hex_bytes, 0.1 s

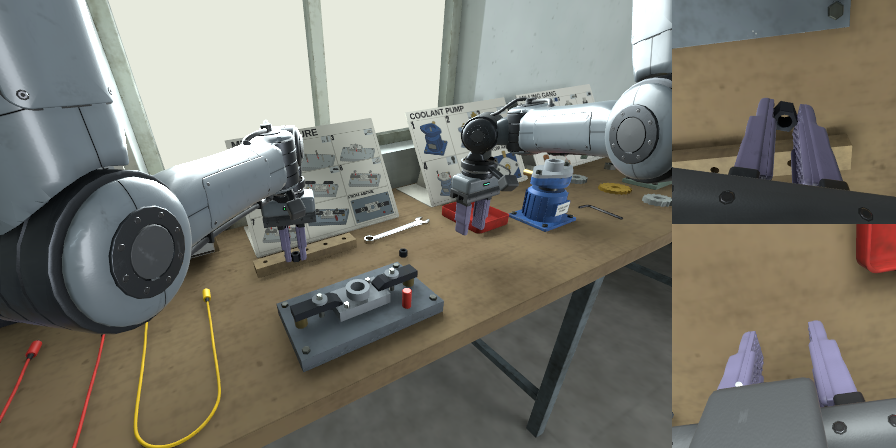R 281 350 632, -1 100 0, 91 0 42, 40. L -105 327 526, -1 100 0, -99 -1 -13, 18. Base. Camera 414, -3 46 89, 100 7 0

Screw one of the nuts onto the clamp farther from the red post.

80080080080080080093490579F7E580A80188AFFF800800800
